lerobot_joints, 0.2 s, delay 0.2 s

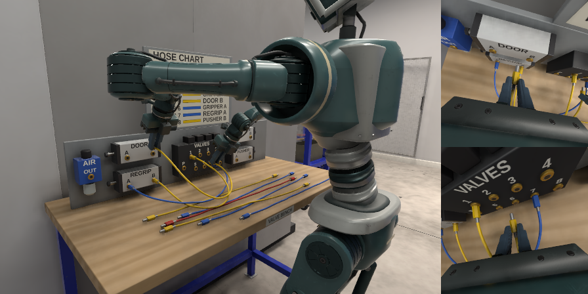R joints 88 20 -114 94 -128 49 -82, 541 -9 99, 50 23 -84, 0 -97 -26, 13. L joints 93 59 -98 108 -114 66 -125, 540 271 207, 49 0 -87, 0 -100 0, 13. Torso joints 477. Base. Camera -284 721 397, 72 -66 -21, -68 -73 1
{"right_j1.pos": 88.4, "right_j2.pos": 19.6, "right_j3.pos": -113.7, "right_j4.pos": 93.8, "right_j5.pos": -127.7, "right_j6.pos": 48.9, "right_j7.pos": -81.7, "right_grip.pos": 12, "left_j1.pos": 93.3, "left_j2.pos": 58.7, "left_j3.pos": -98.5, "left_j4.pos": 107.8, "left_j5.pos": -113.8, "left_j6.pos": 65.9, "left_j7.pos": -124.7, "left_grip.pos": 12, "t1.pos": 477.2, "forward.pos": 0.0, "left.pos": 0.0, "turn_left.pos": 0.0}

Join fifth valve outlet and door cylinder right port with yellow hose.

{"right_j1.pos": 85.4, "right_j2.pos": 13.7, "right_j3.pos": -113.4, "right_j4.pos": 86.1, "right_j5.pos": -127.6, "right_j6.pos": 47.8, "right_j7.pos": -82.3, "right_grip.pos": 0, "left_j1.pos": 90.2, "left_j2.pos": 53.9, "left_j3.pos": -99.3, "left_j4.pos": 104.8, "left_j5.pos": -117.1, "left_j6.pos": 64.1, "left_j7.pos": -121.2, "left_grip.pos": 0, "t1.pos": 477.2, "forward.pos": 0.1, "left.pos": 0.0, "turn_left.pos": 0.0}
